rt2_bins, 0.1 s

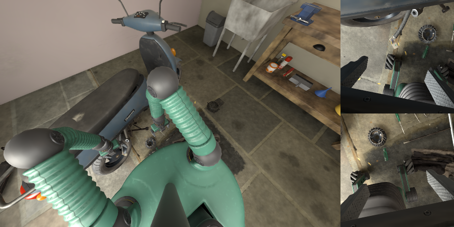R 353 -143 634, 0 0 -100, 0 -100 0, 110. L 408 189 617, 0 0 -100, 0 -100 0, 110. Camera 86 -37 1457, 38 -27 -89, -58 -82 0

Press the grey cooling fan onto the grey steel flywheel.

0 128 128 128 128 128 128 0 128 128 128 128 128 128 0
